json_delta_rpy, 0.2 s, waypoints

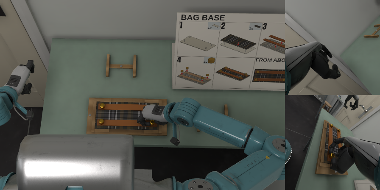R 387 -139 24, 0 0 -100, 42 91 0, 0, tips 8 36 106, 28 57 108, 7 45 70. L 504 274 119, 41 -7 -91, -89 16 -42, 19, tips 17 -23 106, 17 -70 108, 6 -43 74. Base. Camera -52 -124 1310, 39 2 -92, 3 -100 -1

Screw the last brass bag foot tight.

{"right": {"position": {"x": 0.0, "y": 0.1, "z": -0.1}, "thumb": {"thumb_x": 5.9, "thumb_y": 5.6, "thumb_z": -1.7}, "index": {"index_x": -3.7, "index_y": -6.0, "index_z": -2.7}, "middle": {"middle_x": 0.0, "middle_y": 0.0, "middle_z": -0.8}}, "left": {"position": {"x": 0.2, "y": -0.1, "z": 0.0}, "grip": 0.20, "thumb": {"thumb_x": -0.4, "thumb_y": 0.1, "thumb_z": 0.5}, "index": {"index_x": -0.3, "index_y": 0.1, "index_z": -0.7}, "middle": {"middle_x": 0.0, "middle_y": -0.1, "middle_z": 0.0}}, "base": {"forward": -0.1, "left": -0.2, "turn_left": 0.0}}
